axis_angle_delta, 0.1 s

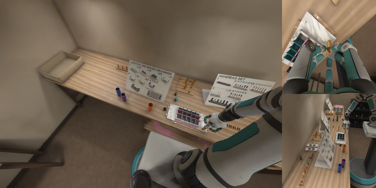R 404 -175 920, -1 0 -100, -98 21 1, 34, tips 0 -24 146, 24 -8 146, 15 20 146, -14 21 147, -24 -7 146. Base. Camera 8 211 1676, 52 20 -83, 36 -93 0

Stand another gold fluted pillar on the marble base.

position: 1.9 1.0 0.9; rotation: 0.01 -0.02 1.00 9.3; gripper: 3.4; thumb: 0.0 0.0 0.0; index: 0.0 0.0 0.0; middle: 0.1 0.1 0.0; ring: 0.0 0.0 0.0; little: 0.0 0.0 0.0
base: 0.0 0.0 0.0
